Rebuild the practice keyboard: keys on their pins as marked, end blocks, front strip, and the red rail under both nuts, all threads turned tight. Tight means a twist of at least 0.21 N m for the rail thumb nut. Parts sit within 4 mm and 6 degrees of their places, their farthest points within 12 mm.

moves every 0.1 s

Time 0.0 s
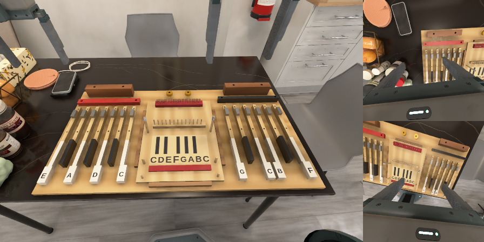C550 R532557345500600500599500511128e612504320 L394575370500600500599500511128e358521293 E493550

R501499499 L501499499
R501496499 L500496499
R500489499e499492501 L500489499e502492502
R500480499e498483501 L500480499e502483502
R500473499e498476501 L501472499e502476502
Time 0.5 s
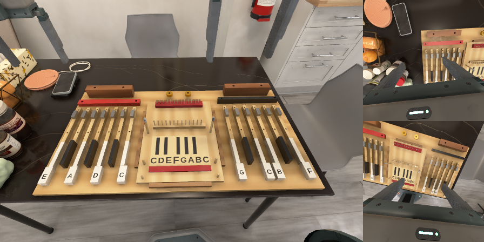C550 R532556345500600500599500511128e612504320 L394575369500600500599500511128e359520293 E493550

R501470498e499474501 L501470498e502474503
R501473499e499475502 L501473499e501474503
R501481499e500480503 L500480499e501479502
hold
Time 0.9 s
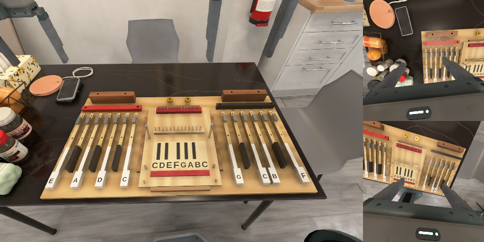C550 R532556345500600500599500511128e612504320 L394575370500600500599500511128e359520293 E493550

L500496499
hold
hold
hold
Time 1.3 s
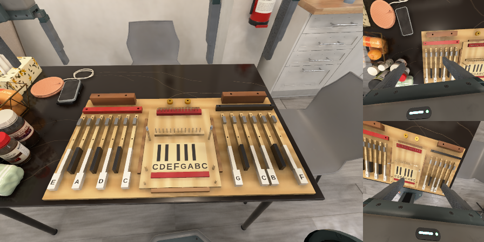C550 R532557345500600500599500511128e612504320 L394576370500600500599500511128e358521293 E493550

B496499495
B486496482
B474494467
R504497495 B470493462
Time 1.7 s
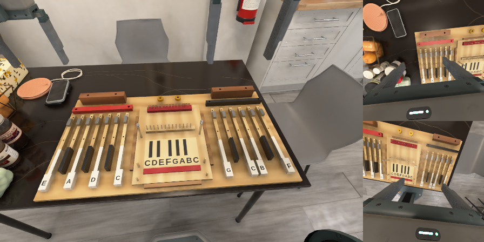C550 R532557344501600499599500511128e610504322 L394576369500600499599500511128e357521291 E493550

B476494471
B489497487
hold
hold
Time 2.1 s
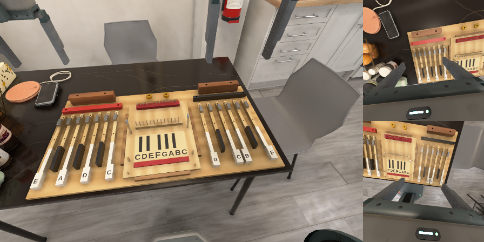C550 R532557345500600500599500512128e612505321 L393576370500600500599500512128e359521294 E493550

hold
hold
hold
hold
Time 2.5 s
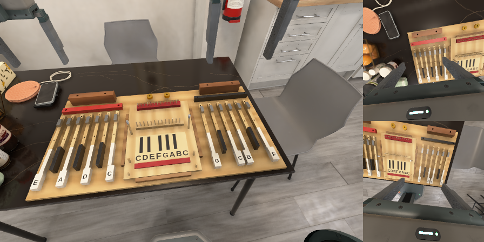C550 R532557345500600500599500511128e612504321 L394575369500600500599500511128e358521293 E493550

hold
hold
hold
hold
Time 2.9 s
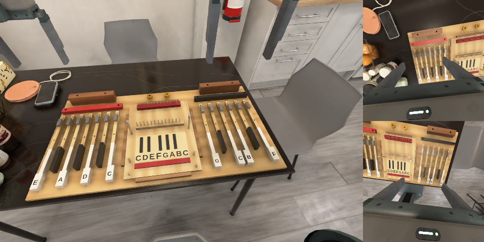C550 R532557345500600500599500511128e612504320 L394576369500600500599500511128e359521293 E493550

R501499498
E508501
E523503
E537506
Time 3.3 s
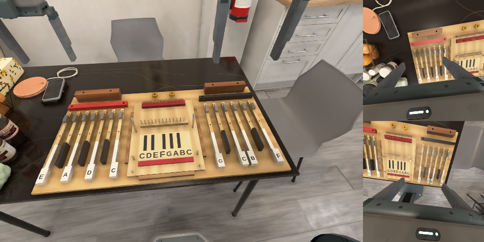C550 R538557343500600500600500506128e616504314 L401575375500600500600500506128e362521300 E496550

E536506
hold
hold
hold
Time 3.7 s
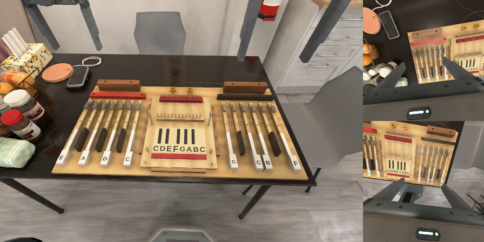C551 R549557338500600500600500496128e624504302 L416575384500600500600500496128e370520314 E502551

hold
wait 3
R504504501500500500460 L498504497500500500460
R510510503500500500460 L495511494500500500460
R520522508500500500460 L490523488500500500460
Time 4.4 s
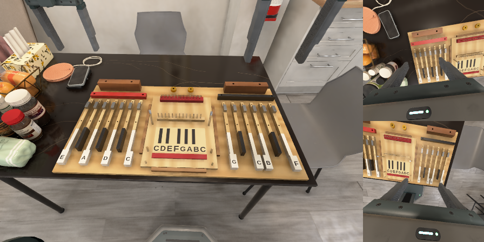C551 R550558339500600500600500496089e625505301 L416576384500600500600500496089e369521314 E502551

R528533513500500500460 L486534483500500500460
R535542516500500500460e523530495 L483544479500500500460
R539548518500500500460 L480550477500500500473
R541551518500500500471 L479554476e475526481
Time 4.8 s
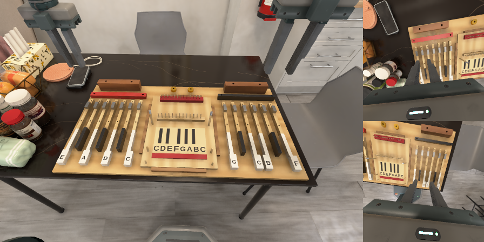C551 R560570344500600499600500496042e632514300 L411589378500600500600500496023e361528309 E502551

R541552518 L479555476e477525481
R541553518 L480557477500499500500e479524481
R540554518 L482558479
R539555518 L484557481
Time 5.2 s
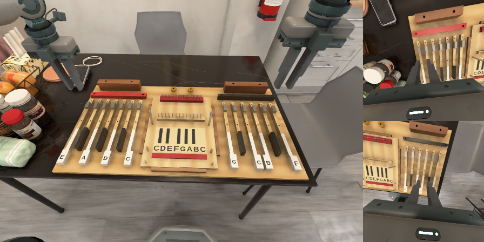C551 R574588350500600499600500496023e640525297 L404608371500600500600500496023e354536303 E502551

R538555518501499500500 L487555484
R537557517e512529494 L491548488
R535558516 L494540493
R531558514 L497529496
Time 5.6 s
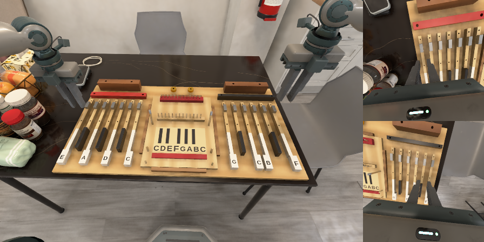C551 R585607356499600499600501497023e644536294 L400625367500600500600500497023e350544300 E502551

R527557511 L499520498
R519552508 L500511499
R512545504
R506533502
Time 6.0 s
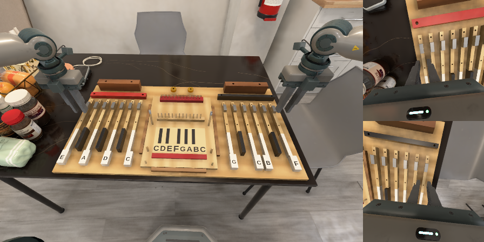C551 R593624359500600499600500497023e646544294 L400631367500600500600500497023e350546300 E502551

R502523500e497507505
R501512499e498502503
R500505499
hold
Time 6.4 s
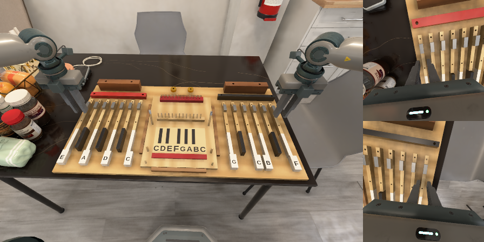C551 R593630360500600500600500497023e646546294 L400631367500600500600500497023e350546300 E502551

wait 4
R500498498 L500498498
hold
hold
R500499499
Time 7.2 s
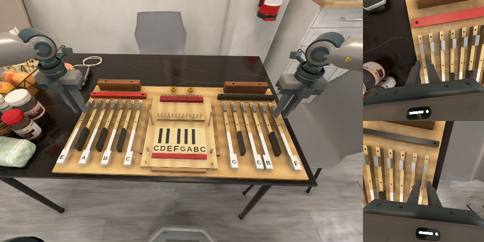C551 R593630359500600500600500497023e646546294 L400630367500600500600500497023e350546300 E502551

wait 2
L500501499
L500504499
L500510499
L500515499
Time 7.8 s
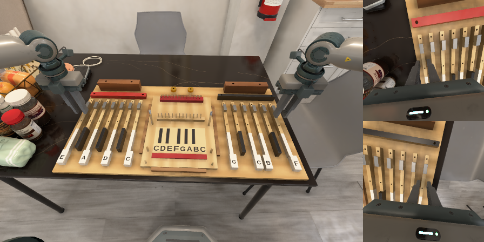C551 R593630359500600500600500497023e646546294 L400632367500600500600500497023e350546300 E502551

L501517499
L501517499
L500513500e502503503
L500509499e502501503
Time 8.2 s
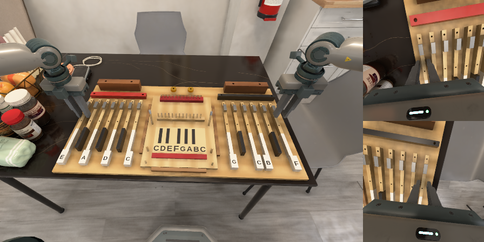C551 R593630359500600500600500497023e646546294 L400638367500600500600500497023e351548301 E502551

L500505499
hold
hold
hold
hold
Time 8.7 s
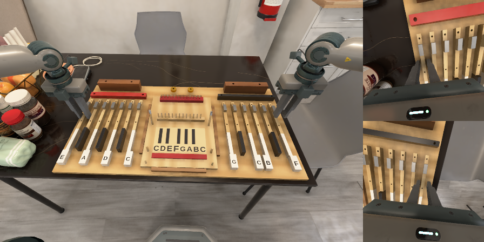C551 R593630359500600500600500497023e646546294 L400639367500600500600500497023e351549301 E502551

L500499499500500500477
hold
hold
hold
L500495499
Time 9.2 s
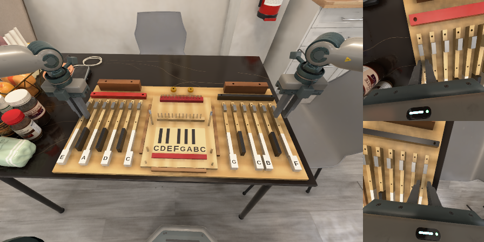C551 R593630359500600500600500497023e646546294 L400639367500600500600500496011e351549301 E502551

L500489499
L503477500
L509463500
L520453500
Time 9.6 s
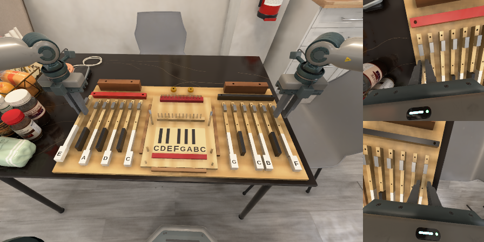C551 R593630359500600500600500497023e646546294 L402631367500600500600500497011e351547300 E502551

L535451500e514479516
L548456500e521478524
L557463500e527479530
L562470500e532480533
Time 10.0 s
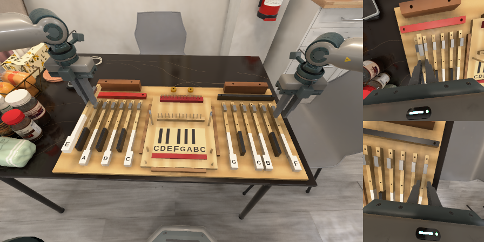C551 R593630359500600500600500497023e646546294 L417618367500600500600500497011e356540306 E502551

L565476500e536482535
L567480500
L568483500
L569486501
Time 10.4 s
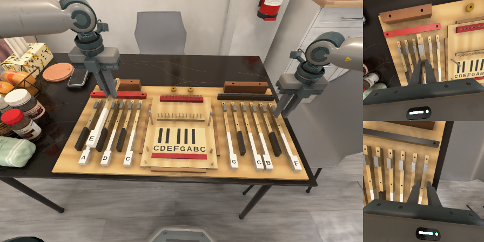C551 R593630359500600500600500497023e646546294 L438611368499600500600501497011e368534317 E502551

L569490501e548489535
L570494500
L570496500
L569500500
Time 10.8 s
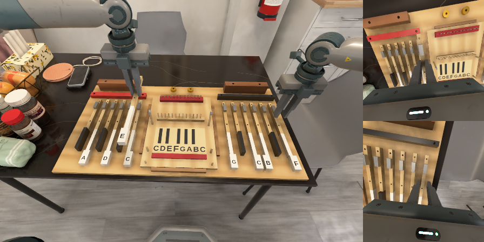C551 R593630359500600500600500497023e646546294 L461609368499600500600501497011e384531329 E502551

L569504500e557500529
L566511500e558505527
L563518500e556509524
L552525500
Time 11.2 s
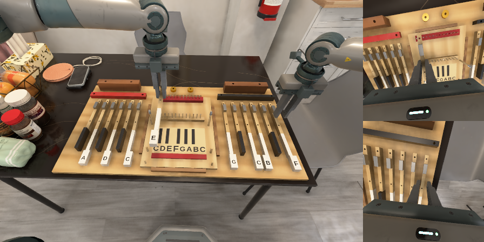C551 R593630359500600500600500497023e645546294 L483614368499600499600501497011e402532337 E502551

L536529500
L519529499
L508524499
L502516499
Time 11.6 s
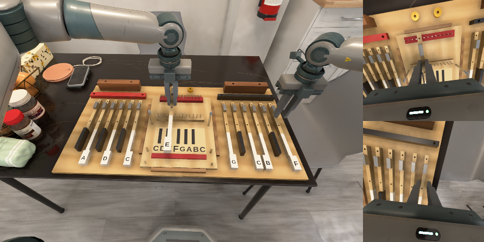C551 R593630359500600500600500497023e645546294 L490623368500600499600500497011e411537341 E502551

L500508499
hold
hold
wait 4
L498499499
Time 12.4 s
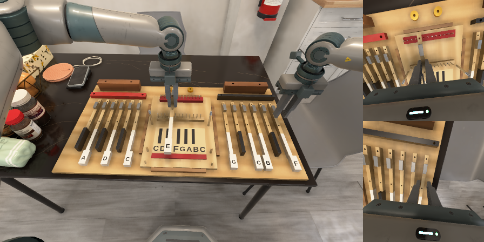C551 R593630359500600500600500497023e645546294 L490624368500600500600500497011e411539341 E502551

hold
hold
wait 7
R499501500
R498503500500501499500 L499501499
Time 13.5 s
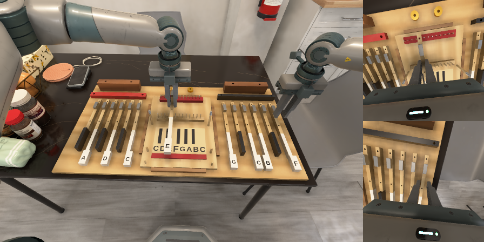C551 R593631359500600500600500497023e645546294 L490624368500600500600500497011e411539341 E502551

R498508500 L499503499
R498512500 L499506499
R499514500 L499509499
R499514500 L499511499
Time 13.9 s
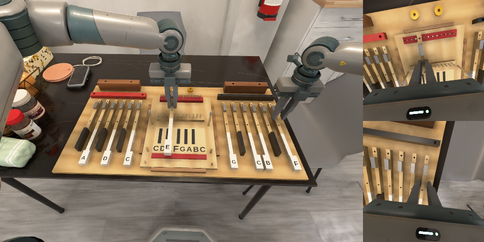C551 R593634360500600499600500496023e645547295 L490626368500600500600500497011e411540341 E502551

R499511499 L499513499
R499507499 L499513499
R499503499 L499512499
L499509499e502505501
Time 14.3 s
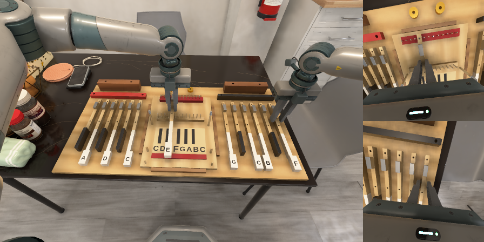C551 R593637360500600499600500496023e644549296 L490631368500600500600500497011e411543342 E502551

Le503502501
hold
hold
hold
hold
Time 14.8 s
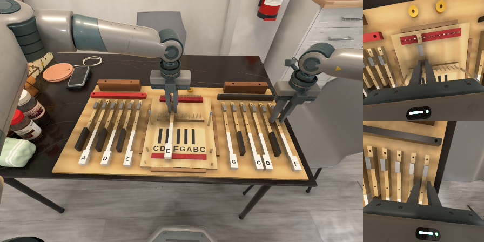C551 R593638360500600500600500496023e645549296 L490632368500600500600500497011e412543342 E502551

hold
hold
R498498499
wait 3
R499499500500500500477 L499500499500500500510
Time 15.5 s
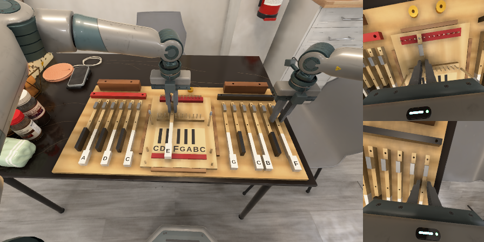C551 R592638359500600500600500496017e644549296 L490632368500600500600500497011e412543342 E502551

L499500499500500500505
hold
R500499499
R500498499 L499498499
R500492499 L499492499
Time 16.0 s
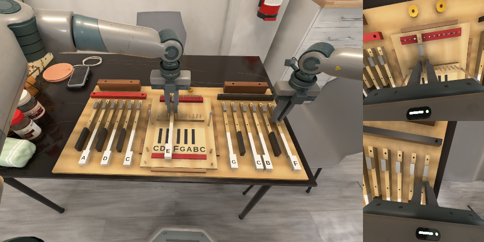C551 R592638360500600499600500496011e644549296 L490632368500600500600500497016e412543342 E502551

R498483499 L499485499
R490467500 L498477499
R480455500 L495473499
R465450502 L482473498
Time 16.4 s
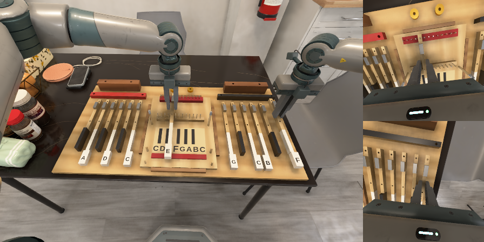C551 R590630360500600500600500495011e644546296 L489627368500600500600500496016e410540341 E502551

R452453503e477476525 L466477497e470487489
R441461503e469477532 L450484496e457491484
R434468504e463479536 L439490496e448494479
R430475504e459484538 L433495495e445499476
